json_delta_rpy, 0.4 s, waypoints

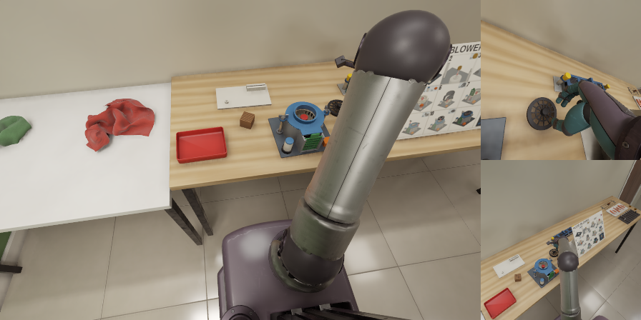R 577 -333 82, 0 0 -100, 88 -48 0, 32, tips 15 24 125, 24 71 125, 6 70 126, -10 40 66, -21 39 60. Base. Camera 10 143 646, 51 -6 -86, -13 -99 0

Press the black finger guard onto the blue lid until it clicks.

{"arm": {"position": {"x": 0.3, "y": -1.8, "z": -15.1}, "rotation": {"roll": -0.1, "pitch": -0.2, "yaw": 0.0}, "thumb": {"thumb_x": 0.1, "thumb_y": -0.1, "thumb_z": 0.0}, "index": {"index_x": 0.0, "index_y": -0.1, "index_z": 0.7}, "middle": {"middle_x": 0.0, "middle_y": 0.1, "middle_z": 0.0}, "ring": {"ring_x": -0.1, "ring_y": 0.0, "ring_z": -0.4}, "little": {"little_x": 0.3, "little_y": 0.0, "little_z": 0.0}}}
